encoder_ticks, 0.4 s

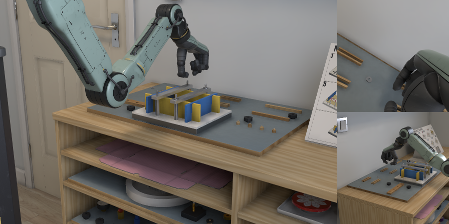R joints -11 26 102 -5 -90 6, 703 122 107, 2 0 -100, 100 5 2, 13, tips 22 34 129, 23 79 131, 8 53 90, -13 48 80. Torso joints 590. Base. Camera -442 -1012 495, 64 70 -31, 74 -68 0
1923,2343,3206,1989,1027,2122,13,22,34,129,23,79,131,8,53,90,-13,48,80,590,0,0,2048

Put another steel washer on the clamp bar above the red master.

1891,2388,3004,1968,1189,2167,13,23,34,129,24,79,131,8,53,90,-13,48,79,590,0,0,2048
